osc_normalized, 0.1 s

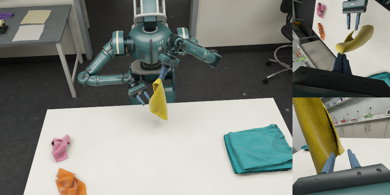R 457 -46 1017, 83 53 -19, 54 -84 1, 39. L 479 47 1230, 40 -40 -83, -31 79 -53, 3. Base. Camera 1670 -32 2281, -70 -1 -71, 3 100 -4

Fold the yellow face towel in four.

[0.032, 0.019, -0.006, 0.000, 0.000, -0.022, 0.29, 0.000, 0.000, 0.000, 0.000, 0.000, 0.000, 0.99, 0.000, 0.000, 0.000]
